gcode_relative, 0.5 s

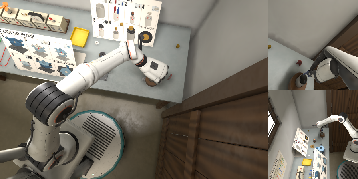R 673 -219 155, 2 -12 -99, 19 -97 12, 0, tips 22 57 176, 23 75 178, 9 64 89, -14 61 79, -31 59 72. Camera 349 -258 1114, 18 11 -98, 53 -85 1

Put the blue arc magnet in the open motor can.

G91 G1 X1.2 Y11.3 Z-8.1 A-2.4 B-0.9 C4.6 S0.0
